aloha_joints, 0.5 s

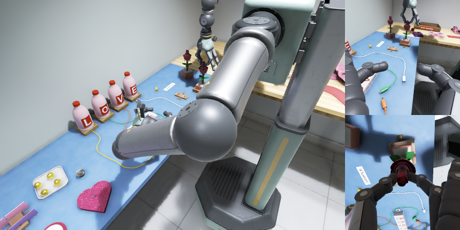R joints 113 41 -119 134 -68 3 9, 384 -183 966, 1 0 -100, -98 18 -1, 13, tips 0 -17 145, 23 88 141, 0 14 146, -23 81 144. L joints 89 97 -128 106 -15 67 127, 350 319 993, 13 -98 -14, -99 -14 0, 46, tips 0 33 129, 23 -96 135, 0 -31 131, -23 -103 129. Torso joints 767. Base. Camera -28 801 1492, 42 -63 -65, -85 -52 -4
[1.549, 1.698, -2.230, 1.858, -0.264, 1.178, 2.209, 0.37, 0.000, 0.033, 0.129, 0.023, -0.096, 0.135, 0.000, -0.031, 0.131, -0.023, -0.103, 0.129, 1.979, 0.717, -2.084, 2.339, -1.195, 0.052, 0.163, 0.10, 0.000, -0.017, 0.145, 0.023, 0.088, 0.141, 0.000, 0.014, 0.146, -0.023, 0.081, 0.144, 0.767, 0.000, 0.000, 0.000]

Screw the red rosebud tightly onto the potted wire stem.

[1.550, 1.700, -2.227, 1.860, -0.268, 1.177, 2.208, 0.37, 0.000, 0.033, 0.130, 0.023, -0.100, 0.131, 0.000, -0.031, 0.131, -0.023, -0.103, 0.129, 1.974, 0.727, -2.074, 2.337, -1.202, 0.060, 1.288, 0.00, 0.000, -0.002, 0.138, 0.023, 0.090, 0.139, 0.000, -0.009, 0.135, -0.023, 0.078, 0.145, 0.766, 0.000, 0.000, 0.000]
